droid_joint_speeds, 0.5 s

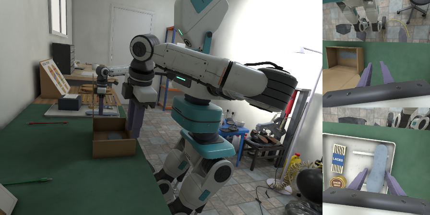R joints 80 57 -87 88 -95 85 -145, 502 -351 22, 0 0 -100, 6 100 0, 66. L joints 107 68 -93 105 -69 91 -130, 424 291 182, 0 -24 -97, -19 95 -24, 30. Torso joints 313. Base. Camera 538 824 422, -34 -90 -27, -94 31 12

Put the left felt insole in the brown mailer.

[-0.01, 0.00, 0.00, -0.01, 0.00, -0.01, 0.00, 0.66, 0.00, 0.00, 0.00, 0.00, 0.00, 0.00, 0.00, 0.77, 0.000, 0.000, 0.000, 0.000]
